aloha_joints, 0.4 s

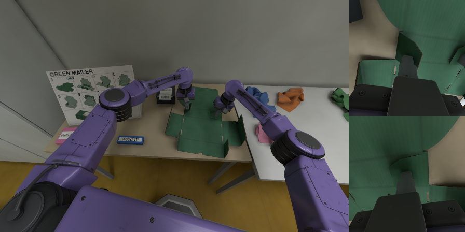R joints 79 14 94 44 -61 -94 52, 653 -117 21, -1 17 -98, 7 -98 -17, 0. L joints 89 10 79 48 -49 -90 65, 642 60 60, 1 -17 -99, 6 -98 17, 0. Torso joints 707. Base. Head 13 52. Camera 121 18 617, 61 14 -78, 23 -97 0
[1.554, 0.181, 1.380, 0.833, -0.855, -1.567, 1.141, 0.00, 1.377, 0.253, 1.641, 0.761, -1.060, -1.648, 0.915, 0.00, 0.707, 0.000, 0.000, 0.000, 0.233, 0.901]

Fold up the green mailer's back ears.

[1.462, 0.092, 1.402, 0.709, -0.929, -1.502, 1.084, 0.00, 1.369, 0.240, 1.641, 0.735, -1.063, -1.644, 0.899, 0.00, 0.708, 0.000, 0.000, 0.000, 0.232, 0.900]
